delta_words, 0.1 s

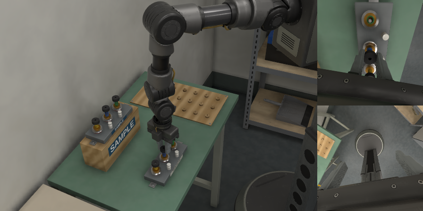R 556 647 1512, 0 100 0, 93 0 37, 110. L -34 1050 1006, 1 100 0, 77 0 -64, 25. Base. Camera 1125, -3 64 77, 100 5 0

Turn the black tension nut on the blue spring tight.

R right 1 L up 1 near 1 open 15 B500500500
